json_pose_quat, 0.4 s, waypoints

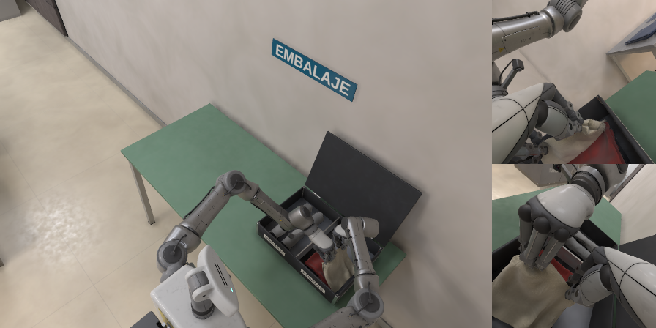R 753 -96 147, 4 -21 -98, 0 98 -21, 0, tips 16 38 135, 25 54 136, 5 55 136, -11 51 132. L 649 -95 148, 7 -39 -92, 0 92 -39, 0, tips 17 -44 134, 26 -53 135, 5 -51 135, -11 -51 132. Base. Camera -144 -363 1603, 47 47 -75, 72 -69 2
{"right": {"position": [0.753, -0.096, 0.147], "rotation": [0.019, 0.000, 0.994, -0.105], "gripper": 0.000, "thumb": [0.016, 0.038, 0.135], "index": [0.025, 0.054, 0.136], "middle": [0.005, 0.055, 0.136], "ring": [-0.011, 0.051, 0.132]}, "left": {"position": [0.649, -0.095, 0.148], "rotation": [0.035, -0.006, 0.980, -0.197], "gripper": 0.000, "thumb": [0.017, -0.044, 0.134], "index": [0.026, -0.053, 0.135], "middle": [0.005, -0.051, 0.135], "ring": [-0.011, -0.051, 0.132]}, "base": [0.000, 0.000, 0.000]}

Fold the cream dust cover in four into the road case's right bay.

{"right": {"position": [0.753, -0.094, 0.145], "thumb": [0.020, 0.071, 0.122], "index": [0.020, 0.036, 0.127], "middle": [0.005, 0.045, 0.131]}, "left": {"position": [0.648, -0.093, 0.146], "rotation": [0.034, -0.006, 0.980, -0.195], "thumb": [0.021, -0.073, 0.121], "index": [0.021, -0.037, 0.129], "middle": [0.006, -0.043, 0.131], "ring": [-0.011, -0.052, 0.132]}}
